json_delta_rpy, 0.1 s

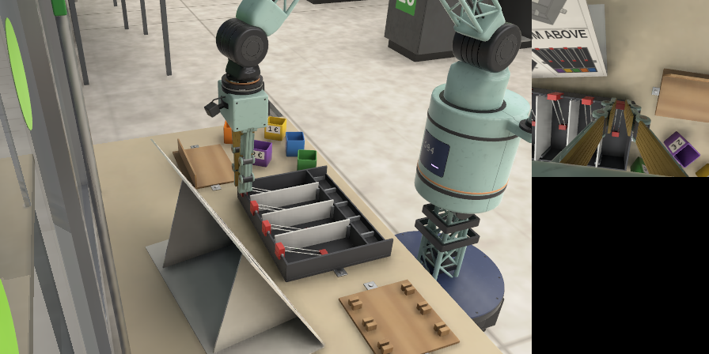R 829 156 79, 0 0 -100, 0 -100 0, 21. Camera 1158 1164 754, -30 -79 -53, -94 35 1

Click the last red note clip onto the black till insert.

{"arm": {"position": {"x": 0.0, "y": 0.0, "z": -3.0}, "grip": 0.00}}
